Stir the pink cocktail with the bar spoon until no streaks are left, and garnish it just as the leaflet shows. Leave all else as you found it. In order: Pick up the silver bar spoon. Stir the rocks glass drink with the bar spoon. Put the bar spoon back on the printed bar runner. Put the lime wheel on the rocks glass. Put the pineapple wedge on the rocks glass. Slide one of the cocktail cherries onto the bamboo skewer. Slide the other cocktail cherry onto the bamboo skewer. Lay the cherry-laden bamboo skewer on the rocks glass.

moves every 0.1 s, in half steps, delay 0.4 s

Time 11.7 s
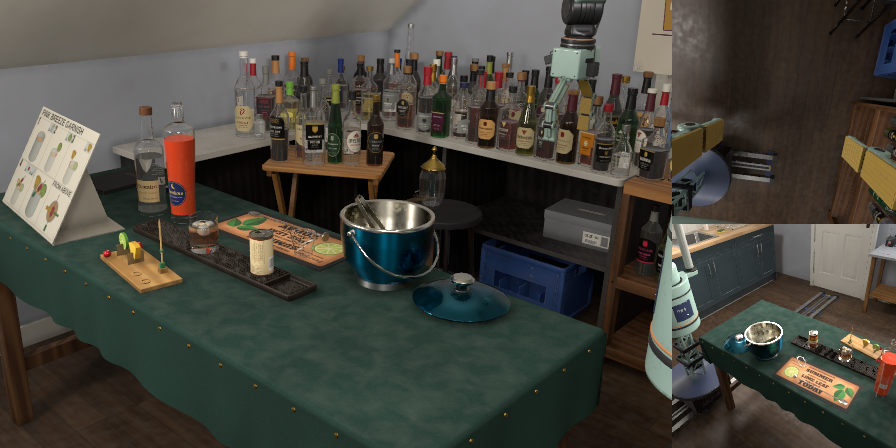C520 R660619758500600500570500572176e666450675

hold
B500502500
B500509500
B500519500
B500529500
B500537500
B500544500
B500551500
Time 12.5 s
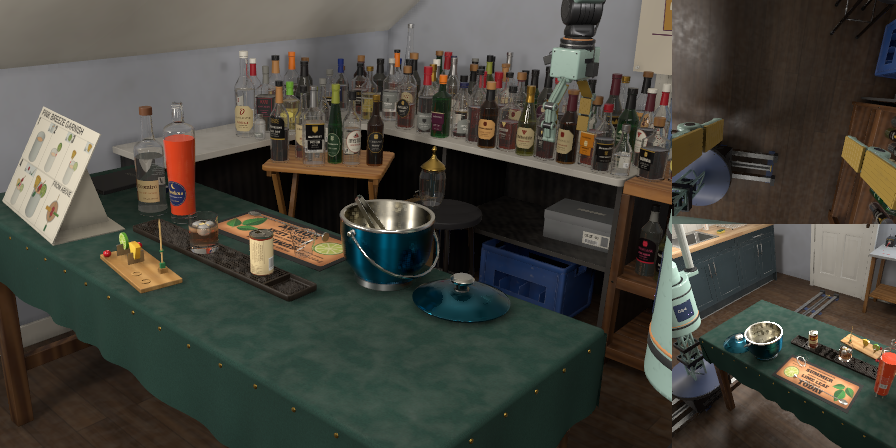C520 R659619756500600500570500572176e665450674

B500557501
B500562501
B499565500
B499568500
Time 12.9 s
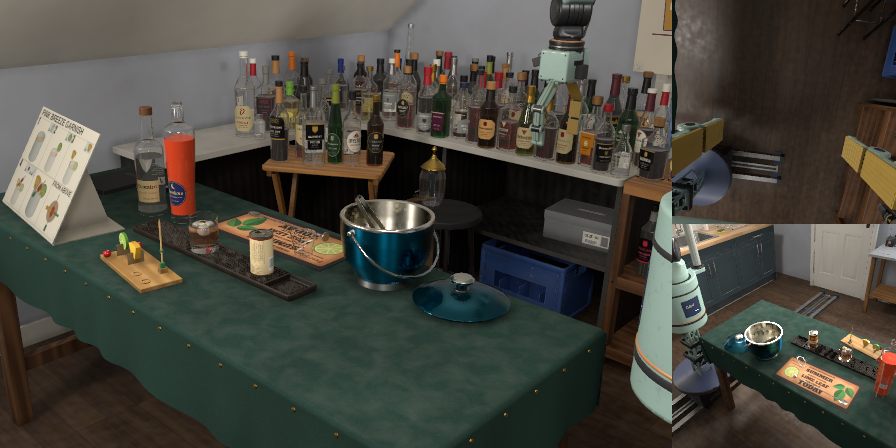C520 R649619747500600500570501572176e655450664

B500568500
B501567500
B500565501
B499561501
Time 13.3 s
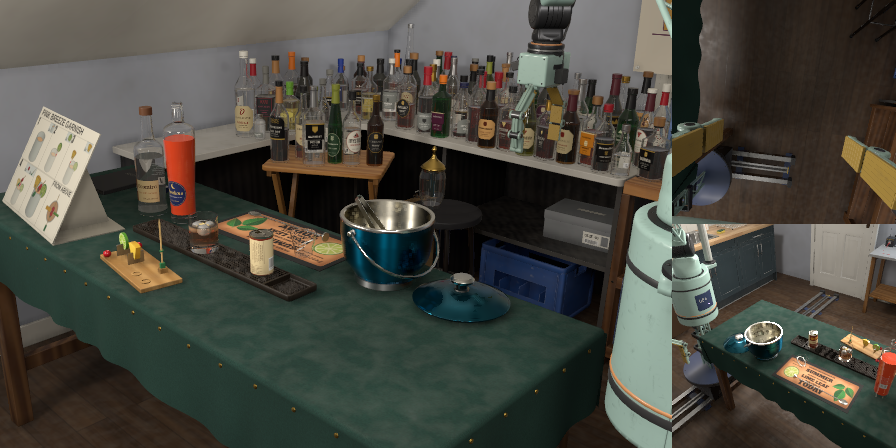C520 R629619726500600500570500572176e637450646

B500557500
B501551500
B500544500
B499536500
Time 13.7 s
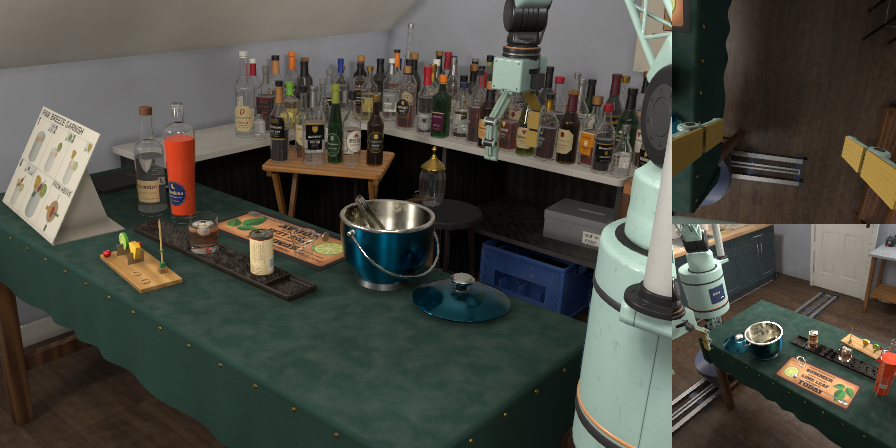C520 R611619708500600500570500572176e617450626

B500528500
B501518500
B500509500
hold
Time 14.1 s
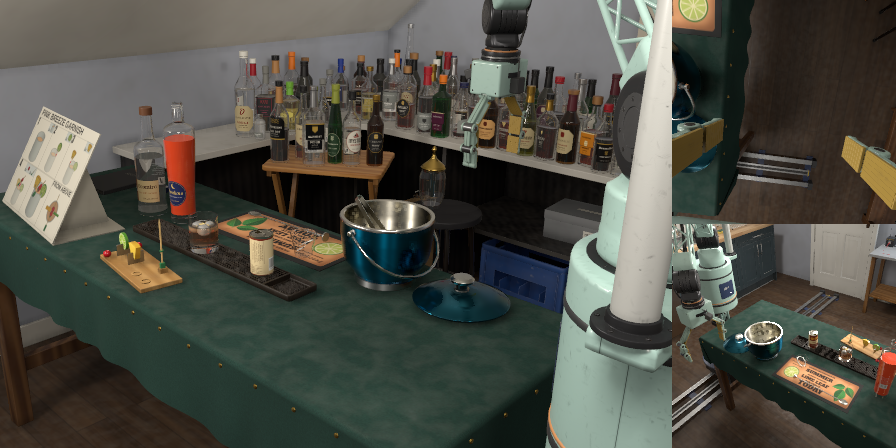C520 R595619691500600500570500572176e601450610

hold
hold
hold
R490474503502500501460
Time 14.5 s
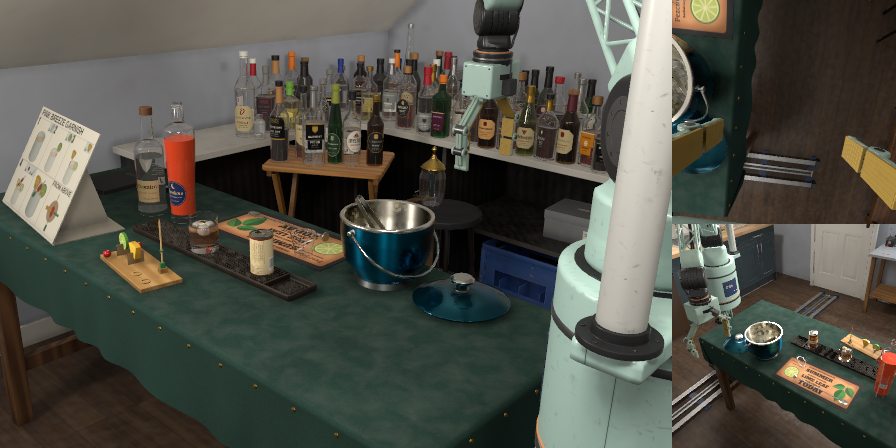C520 R590619686500600500570500572176e595450604

R474454507503500503460
R441466514503500503460
R412504524503500503460
R392536529503498503460
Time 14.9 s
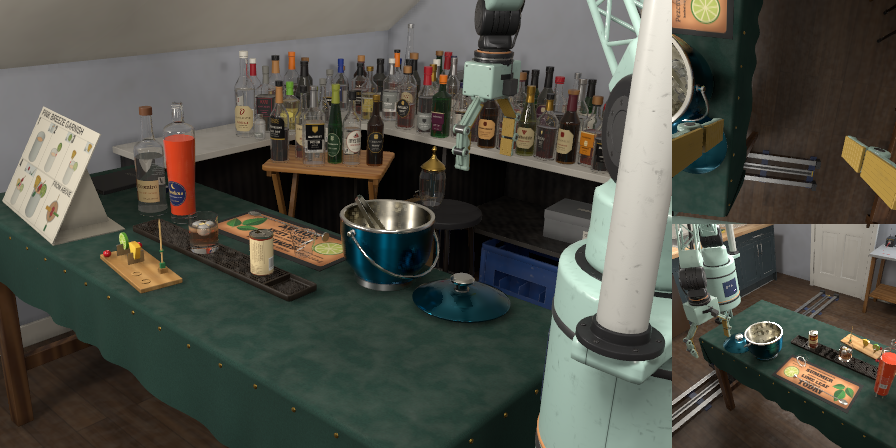C520 R590619686500600500570500572176e596450604

R391540527504498506460
R393542527506500507460
R395544528508500507460
R394544526508500507460
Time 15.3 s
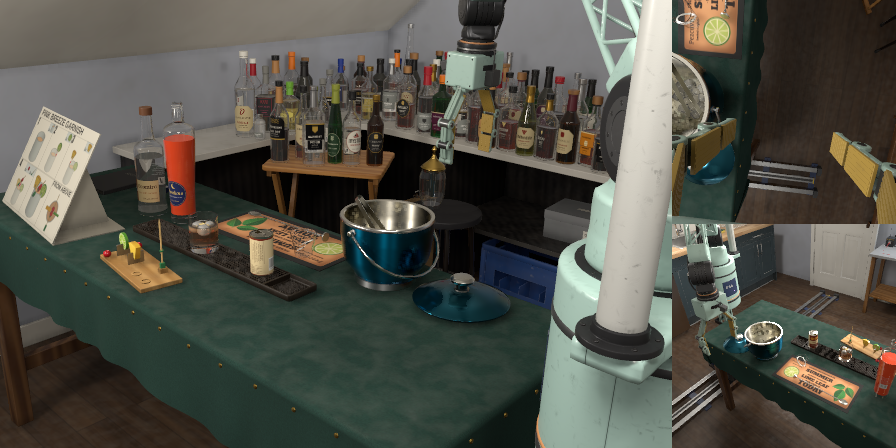C520 R576615690498600502570500572140e590448602

R395544528508498507460
R393544527508498507460
R393544527508500507469
R395542528507500509500
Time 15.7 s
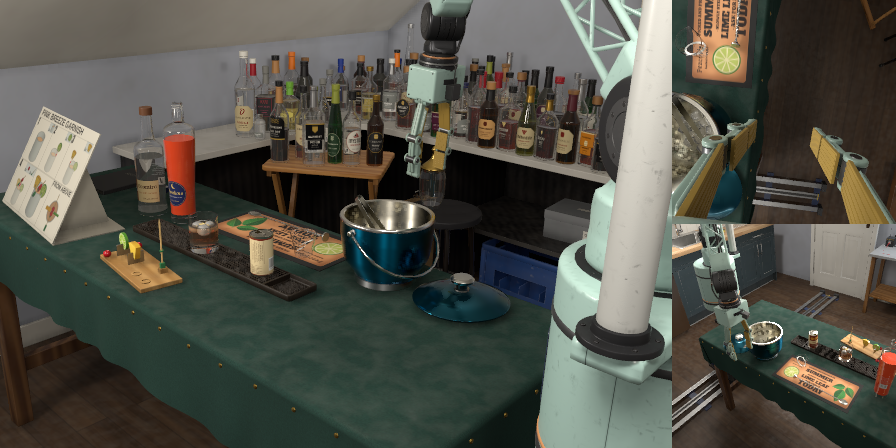C520 R557623694495600504569500572090e578457606

R395544528507500509500
R395544528508498507500
R393544527508498507500
R393546527508500507500
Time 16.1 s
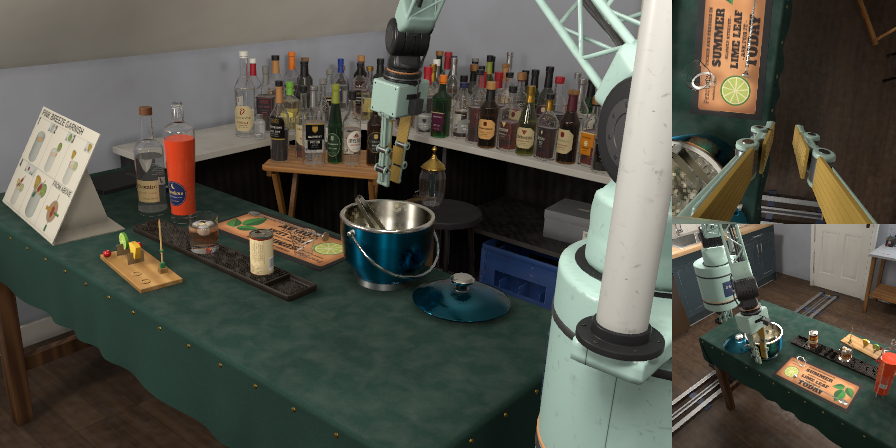C520 R532632700492599508569500572030e565467610

R396544526510500508500
R393544527510500508500
R395546528507500509500
R404552527507498509500
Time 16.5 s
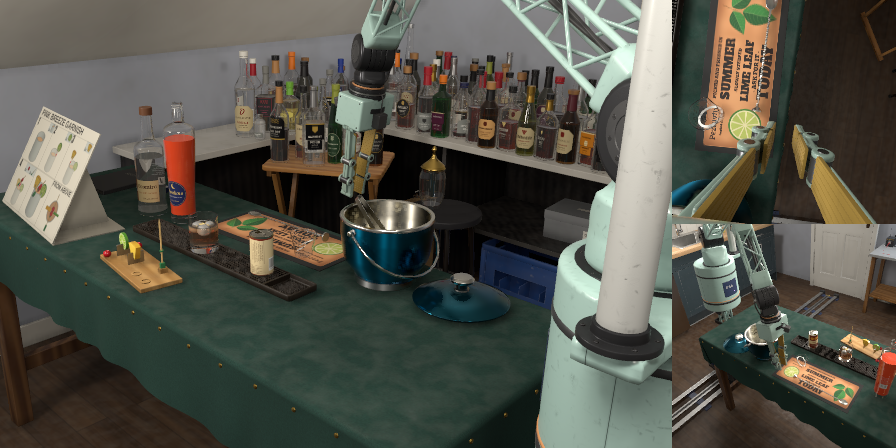C520 R510641706488599511569500573030e553479613

R417558522508498507500
R446556513508500507500
R474550505508500507500
R495530502
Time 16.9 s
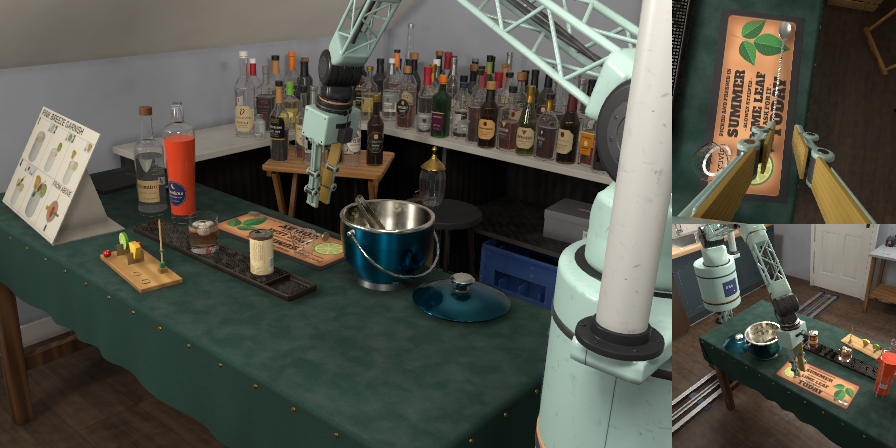C520 R488650711485598514569500573030e541493614

hold
hold
hold
hold
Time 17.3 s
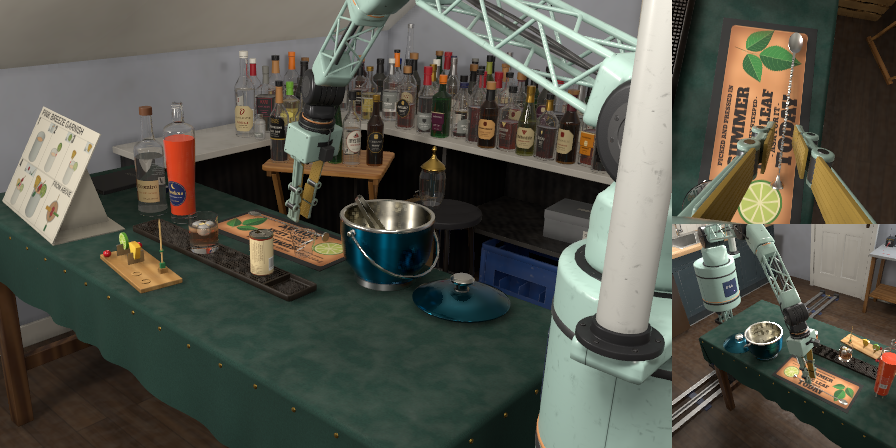C520 R478661713482597517568500573030e535505616

hold
hold
R502502501
hold
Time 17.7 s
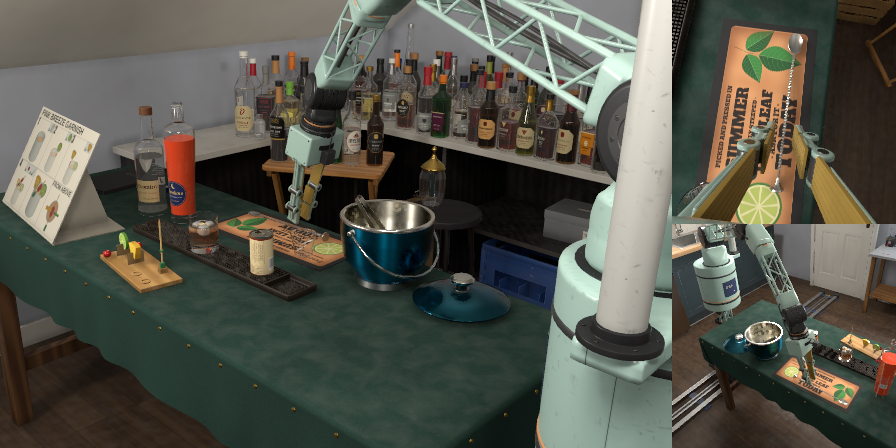C520 R478662713481597518568500573030e535505616

hold
hold
R498518499
R497534501
R497540501
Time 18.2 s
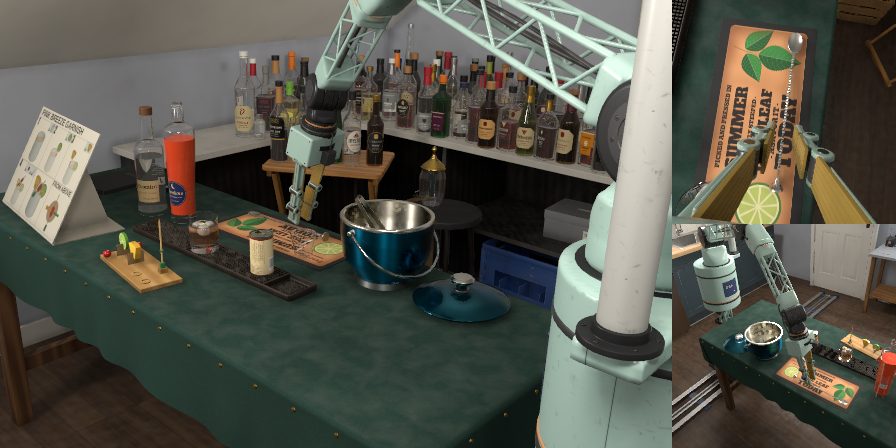C520 R479662713481597518568500573030e535505616

R500528500
R501514498
R500506500
hold
R500500500500500500470
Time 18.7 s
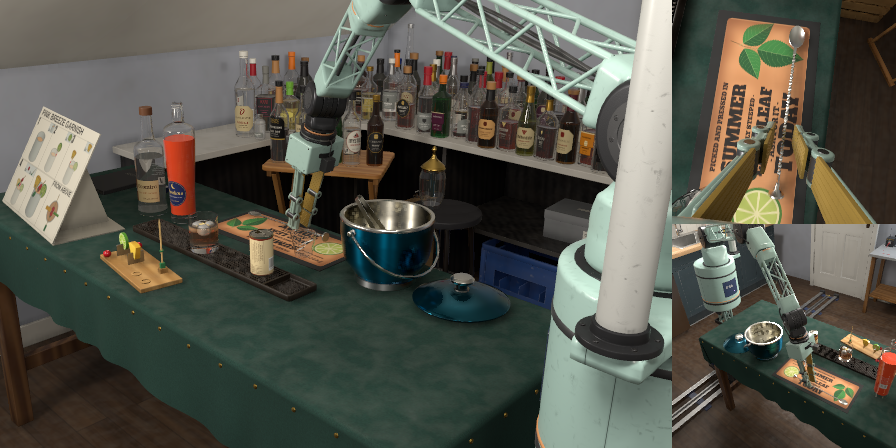C520 R478667713481597517568500573030e534510617

hold
hold
hold
hold
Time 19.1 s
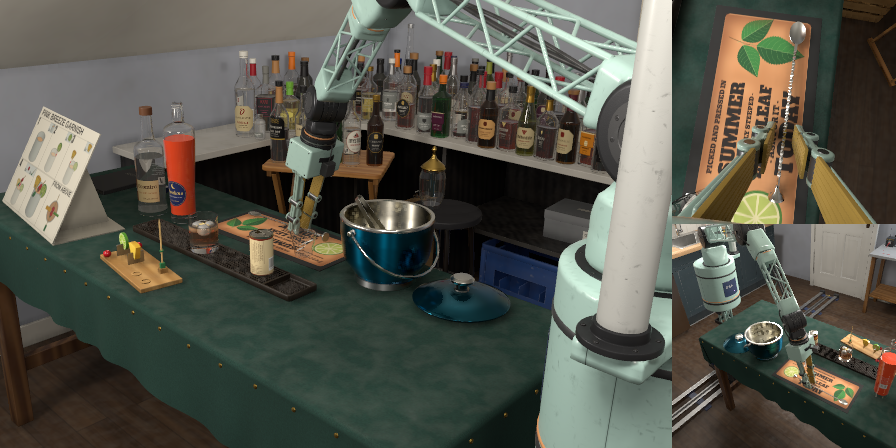C520 R478669713481597518568500573030e534511617

hold
hold
hold
hold
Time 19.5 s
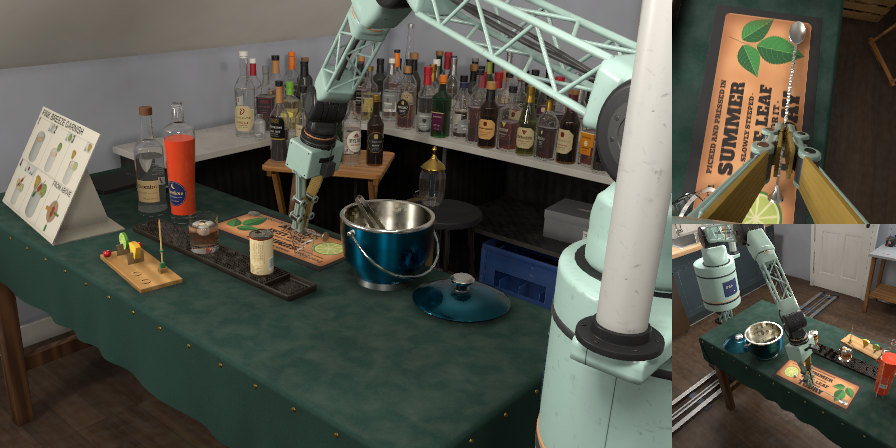C520 R478669713481597518568500573004e534511617

hold
R499498502
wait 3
R496474494496504500500
R490446488489508500500
R479420477480514501500
R471416465471520502500
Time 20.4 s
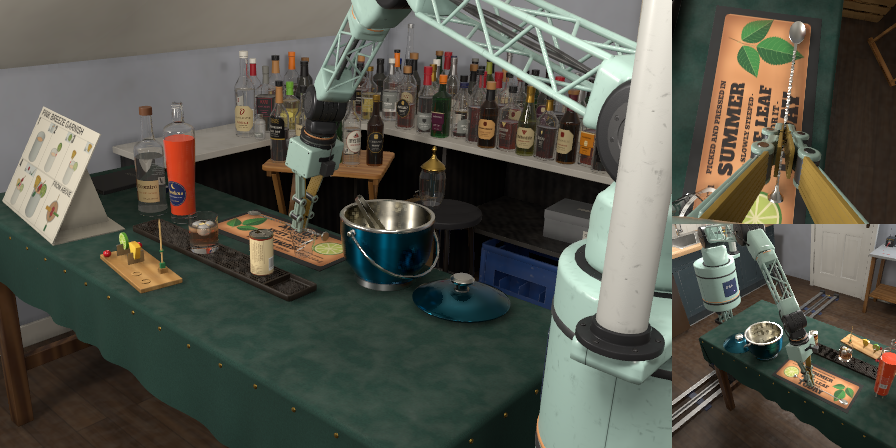C520 R478669713481597518568500573003e534511617

R464416454467524502500
R465418446465524502500
R462432443465522502500
R461438440464522503500
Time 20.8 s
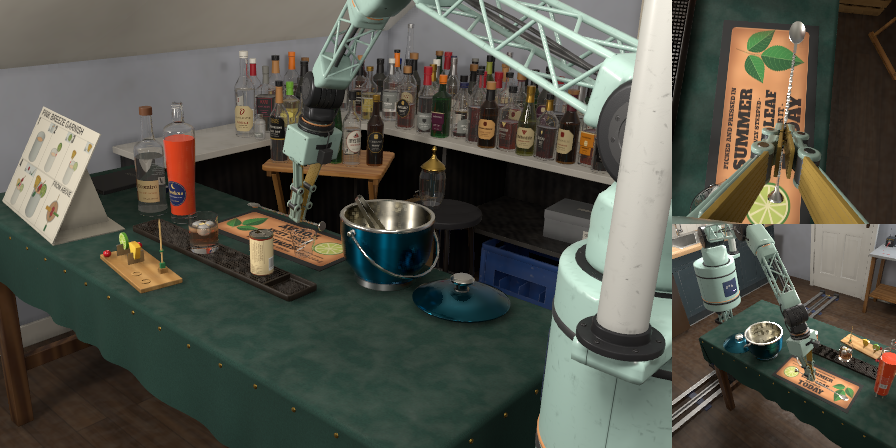C520 R477662711481597515571503570003e534506616

R460440442466522504500
R461442444466522506500
R463442447464522505500
R463442451464524505500
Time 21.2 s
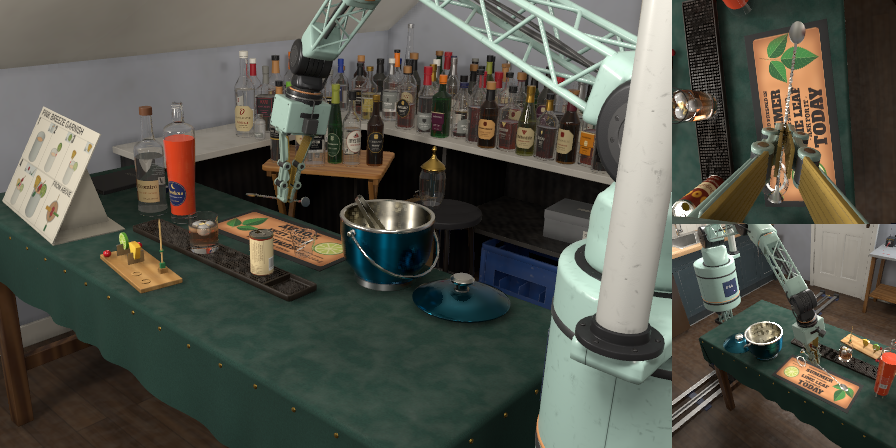C520 R470645702482598498582516555003e532501613

R463444456464524505500
R465444459464522505500
R465446463466522506500
R464446465466524506500
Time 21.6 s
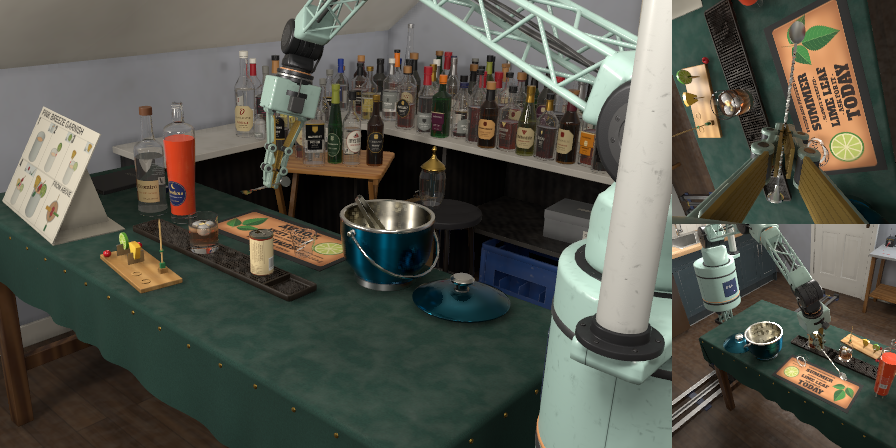C520 R461630688478595478590529533003e531500612

R463448469466524506500
R464450471464524505500
R463452475464522505500
R461454479466524506500
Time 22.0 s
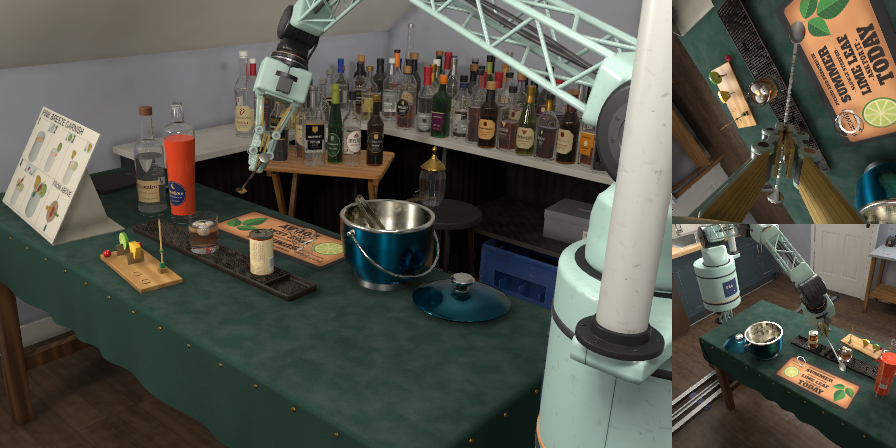C520 R454618680471588462593535510003e531504613

R460458480466524506500
R462460483466524506500
R460464487465524508500
R459468491465524508500
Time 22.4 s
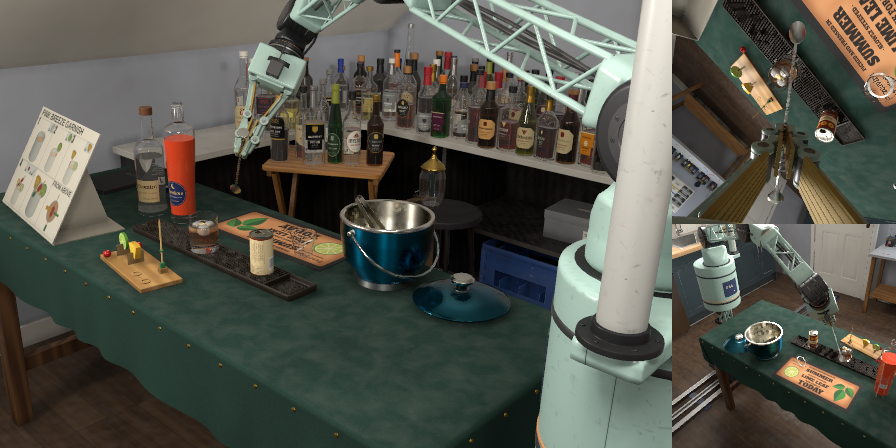C520 R446607674462578450592535485003e531510615

R459468495465526508500
R461472496467526507500
R461476500467526507500
R461480502468526505500
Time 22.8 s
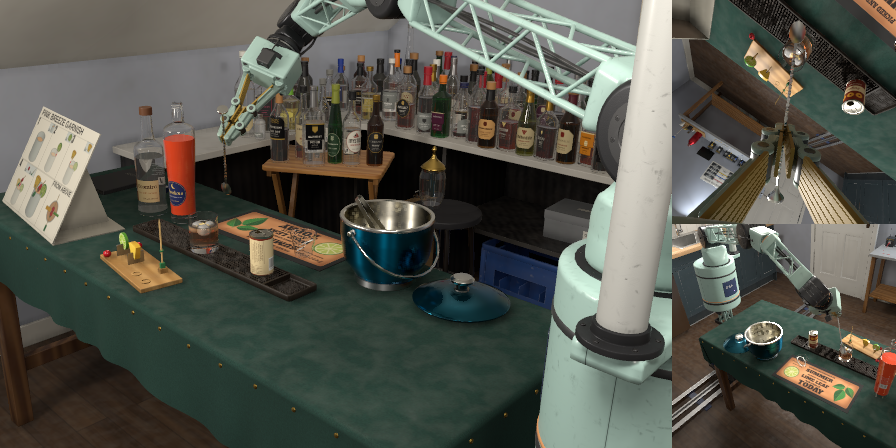C520 R438599670452566441588530463003e531517617

R462486505468524505500
R463494507468526505500
R469512514470526506500
R480528518472524506500
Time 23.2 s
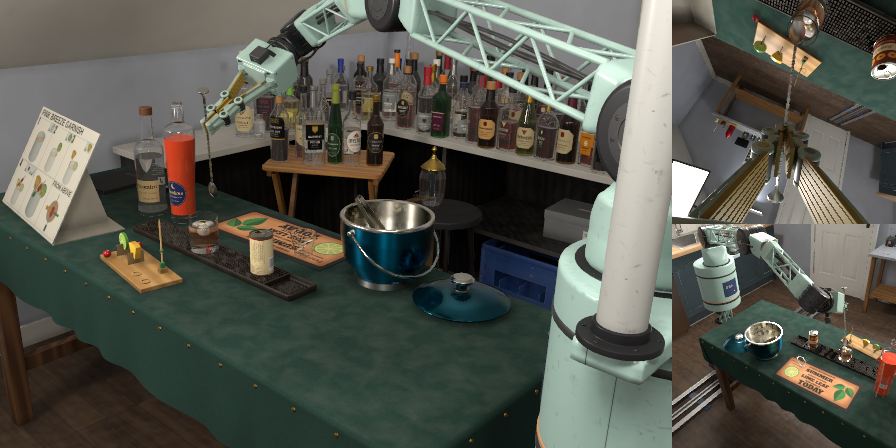C520 R430593669440551438579521442003e532522619

R491532522479518505500
R498528521486512503500
R500514511493508502500
hold
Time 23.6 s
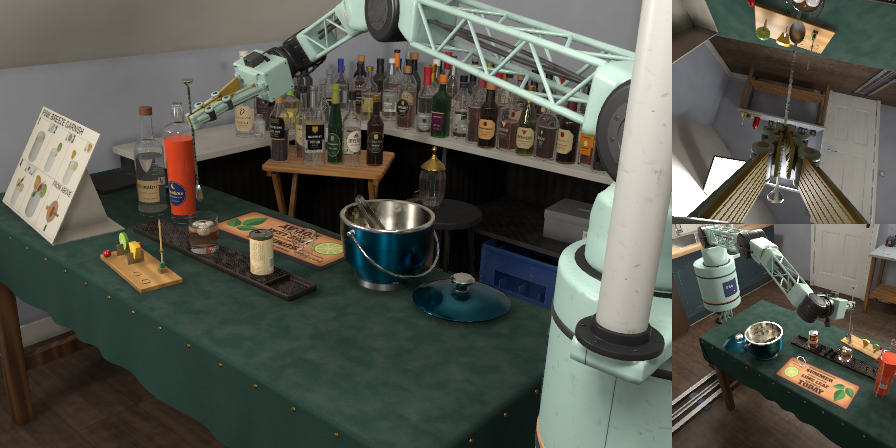C520 R422591670430537439567507427003e532527620

hold
hold
R499516502
R497530501
